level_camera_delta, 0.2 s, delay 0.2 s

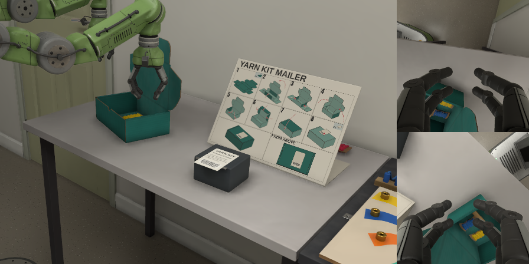R -134 460 1348, -1 100 0, -100 -1 0, 35, tips 18 -26 146, 18 25 146, -18 25 146, -18 -25 146. L -356 453 1746, 0 100 -1, 53 1 85, 35, tips 18 26 147, 18 -25 146, -18 -25 146, -18 25 146. Base. Camera 642, 2 40 92, 100 -5 0

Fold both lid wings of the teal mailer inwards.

R591485504513454503501t500500500i500500500m500501500r500500500 L567487502490537488501t500500500i500500500m500500500r500501500 B500500500
